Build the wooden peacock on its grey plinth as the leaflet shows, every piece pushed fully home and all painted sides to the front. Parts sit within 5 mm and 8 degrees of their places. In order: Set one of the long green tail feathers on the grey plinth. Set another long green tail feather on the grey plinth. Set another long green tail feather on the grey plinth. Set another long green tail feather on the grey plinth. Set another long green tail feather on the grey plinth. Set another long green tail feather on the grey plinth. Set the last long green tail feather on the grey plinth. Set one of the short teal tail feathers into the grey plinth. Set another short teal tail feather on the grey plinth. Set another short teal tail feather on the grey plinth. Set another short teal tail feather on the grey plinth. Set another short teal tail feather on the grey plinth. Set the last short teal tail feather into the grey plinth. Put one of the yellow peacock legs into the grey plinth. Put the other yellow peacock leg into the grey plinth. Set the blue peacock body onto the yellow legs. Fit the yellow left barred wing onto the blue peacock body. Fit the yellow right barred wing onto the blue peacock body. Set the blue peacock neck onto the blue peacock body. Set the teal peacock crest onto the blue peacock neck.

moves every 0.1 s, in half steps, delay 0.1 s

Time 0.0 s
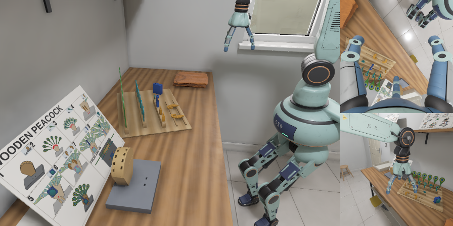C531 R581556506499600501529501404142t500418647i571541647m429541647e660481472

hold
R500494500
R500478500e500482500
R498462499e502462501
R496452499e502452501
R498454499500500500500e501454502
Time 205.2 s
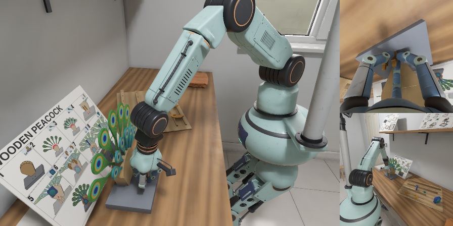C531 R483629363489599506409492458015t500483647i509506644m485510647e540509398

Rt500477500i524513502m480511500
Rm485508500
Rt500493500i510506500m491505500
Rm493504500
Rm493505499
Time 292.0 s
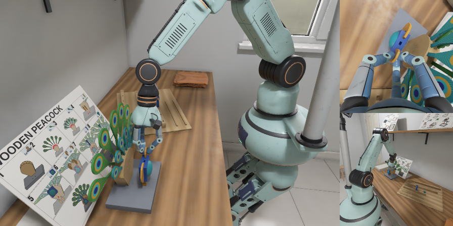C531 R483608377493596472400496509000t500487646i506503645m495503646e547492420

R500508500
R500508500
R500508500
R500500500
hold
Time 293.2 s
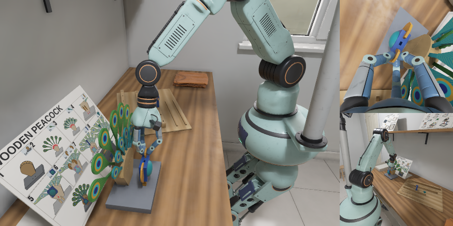C531 R483609377493596472400496509000t500487646i506503645m495503646e547492420

hold
hold
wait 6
R500502500
R500504500
R498508499
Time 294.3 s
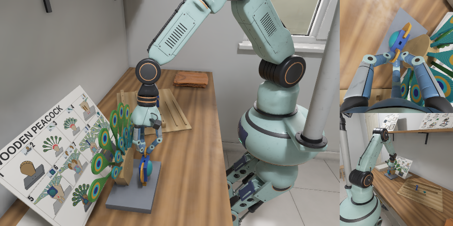C531 R483608377493596472400496508000t500487646i506503645m495503646e547492420

R500508500
R500508500
R500510500
R500500500
R500500500
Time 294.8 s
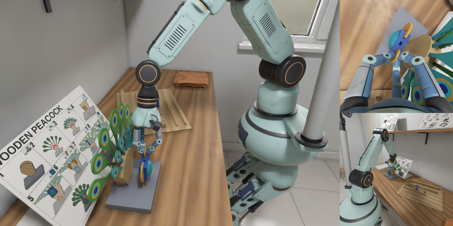C531 R483609377493596472400496508000t500487646i506503645m495503646e546492420

hold
hold
hold
hold
R499496502
R499492502
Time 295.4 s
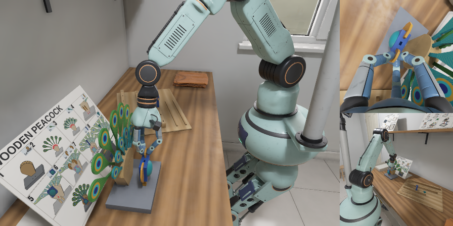C531 R483609377493596472400496508000t500487646i506503645m495503646e547492420

hold
R500498500
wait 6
R501500498
R501502496501500498500
R499504498
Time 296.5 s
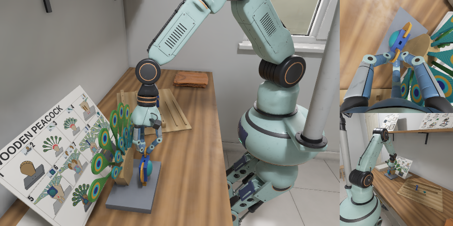C531 R483608377494596472400496509000t500487646i506503645m495503646e547492420

R498506499
R500506500
R500508500
R500510500
R500500500
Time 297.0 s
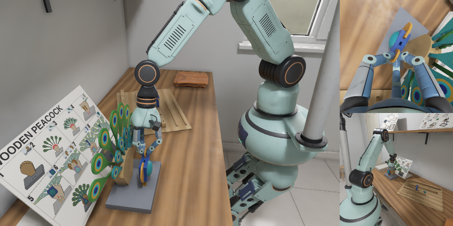C531 R483609377494596472400496508000t500487646i506503645m495503646e546493420

R500500500
hold
hold
hold
hold
R499496502
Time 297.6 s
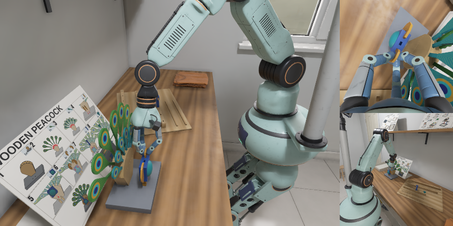C531 R483609377494596472400496508000t500487646i506503645m495503646e546492420

R499492502
hold
hold
hold
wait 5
R500500500502500501500
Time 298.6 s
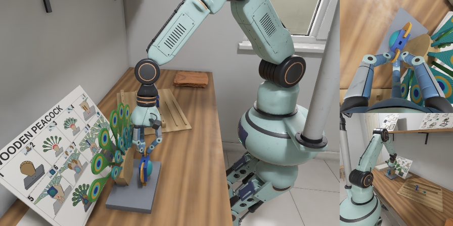C531 R483608377494596472400496508000t500487646i506503645m495503646e547492420

R501502498
hold
R500504500
hold
R500504500
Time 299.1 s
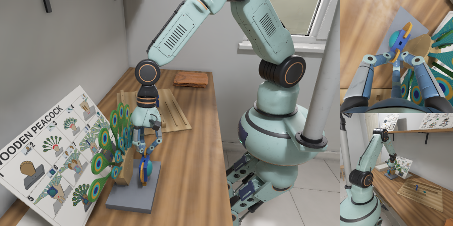C531 R483609377494596473400496508000t500487646i506503645m495503646e546492420

R500504500
R500504500
R500504500
hold
R500500500
hold
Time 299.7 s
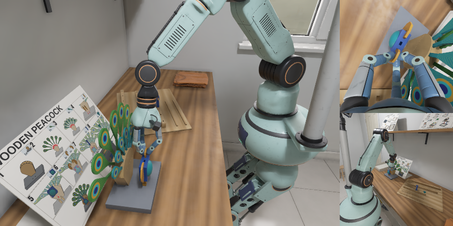C531 R483609377494596473400496508000t500487646i506503645m495503646e546492420

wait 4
Rt500514493i483491488m518490487
Rt500506497i492496495m508495495
Rt500499500i501500500m499500500
Rt500498500i502501500m498501500
Rt500496500i504502500m496502500
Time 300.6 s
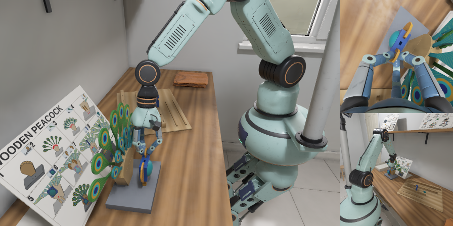C531 R483609377494596473400496508004t500485646i508504646m494504646e546492420

Rt500492500i508505500m490506500
Rt500491500i508505500m489506500
Rt500492500m492505500
hold
Rt500502501i502501501
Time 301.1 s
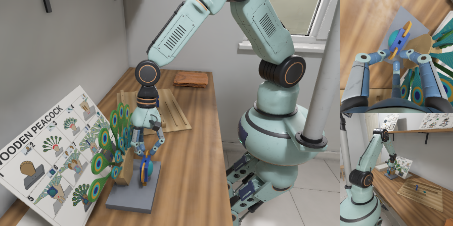C531 R483609377494596473400496508026t500475646i516509646m483510646e546492420

Rt500506501
hold
hold
hold
R501488502t500502500i498499500m501499501
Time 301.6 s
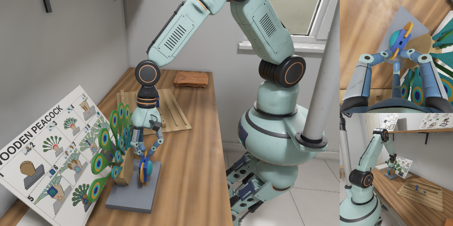C531 R483609377494596473400496508023t500481647i517509647m483510646e546492420

R501478502504500499500t500503498i496498498m502498499
R505478491518500497500t500508496i490495495m509495496
R507484477531502495500t500503499i497499499m503498499
R504492474533502493500t500506498i493496497m508496497
R502498478529502494500t500509496i489494494m511493494
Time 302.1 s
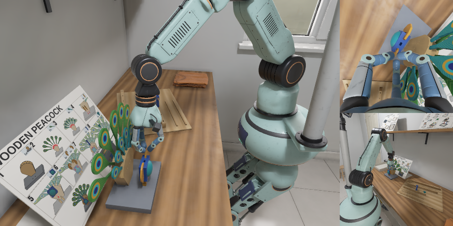C531 R484605374497599490400498509010t500487645i510506644m489507644e548493414

R502500488518500497500t500496502i504502502m497502502
R499500496506500500500m493504504
hold
hold
Rt500505500i498499501m503498500
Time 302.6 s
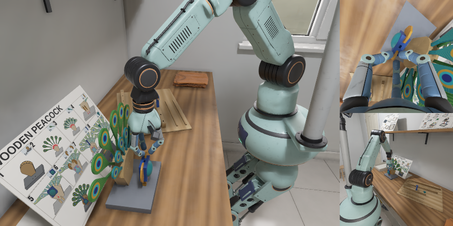C531 R484605373498600498400498509016t500483646i514508646m486508646e547495411

Rt500505500m504498500
Rt500505500i496498500m504498500
Rt500505500i496498500m504498500
Rt500505500i496498500m504498500
Rt500505500i496498500m504498500
